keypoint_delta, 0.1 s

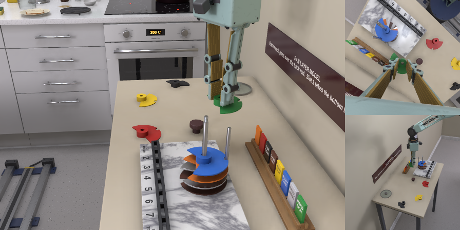R 111 335 743, 1 100 1, -57 0 82, 28. Base. Camera 1377, 0 47 88, 100 0 0

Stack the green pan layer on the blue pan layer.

R487466454489500506503500490 B500500500
